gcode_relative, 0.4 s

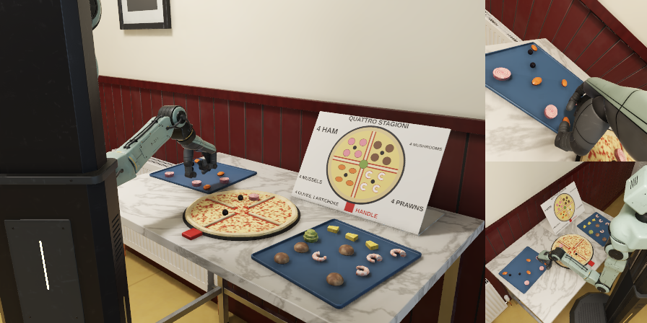R 478 -221 907, -1 -1 -100, 79 -61 0, 15, tips 22 32 129, 23 81 131, 8 52 89, -13 48 80. Base. Camera -917 -423 1390, 96 4 -29, 3 -100 -1

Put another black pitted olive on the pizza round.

G91 G1 X108.6 Y32.6 Z-2.6 A0.0 B0.0 C0.0 S15.4
